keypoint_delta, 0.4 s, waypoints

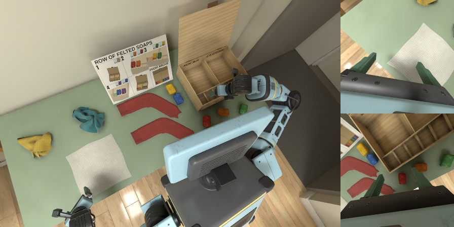R 341 817 373, -10 97 22, 99 8 11, 76. L -336 931 -145, -44 86 26, 51 0 86, 110. Base. Camera 1868, 10 95 30, 99 -10 0

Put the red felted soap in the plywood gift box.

R483608439526516457527499432 L500500500 B500500500
